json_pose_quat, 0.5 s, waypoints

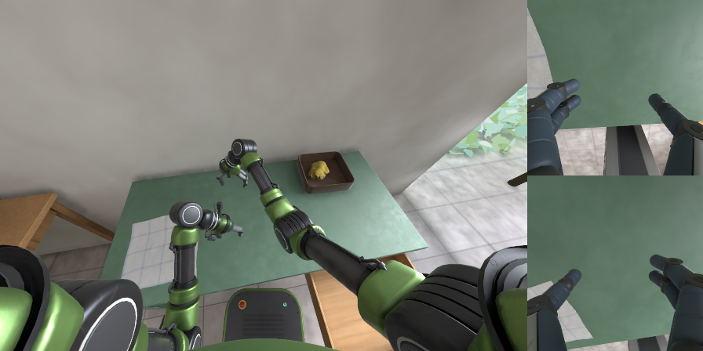R 600 145 946, 0 0 -100, 0 -100 0, 89, tips 0 -54 146, 12 52 146, -12 52 146. L 352 146 946, 6 -3 -100, 5 -100 4, 89, tips 0 54 145, 12 -53 146, -12 -53 146. Base. Head 0 52. Camera 109 1 1636, 62 0 -79, 0 -100 0
{"right": {"position": [0.600, 0.145, 0.946], "rotation": [0.000, 1.000, 0.000, -0.002], "gripper": 0.089, "thumb": [0.000, -0.054, 0.146], "index": [0.012, 0.052, 0.146], "middle": [-0.012, 0.052, 0.146]}, "left": {"position": [0.352, 0.146, 0.946], "rotation": [0.017, 0.999, 0.026, 0.029], "gripper": 0.089, "thumb": [0.000, 0.054, 0.145], "index": [0.012, -0.053, 0.146], "middle": [-0.012, -0.053, 0.146]}, "base": [0.000, 0.000, 0.000], "head": [0.001, 0.906]}

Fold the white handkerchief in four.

{"right": {"position": [0.601, 0.142, 0.946], "rotation": [0.003, 1.000, -0.002, 0.000], "gripper": 0.090, "index": [0.012, 0.053, 0.146], "middle": [-0.012, 0.053, 0.146]}, "left": {"position": [0.352, 0.143, 0.946], "rotation": [0.018, 0.999, 0.032, 0.028]}, "base": [-0.007, 0.019, 0.018]}
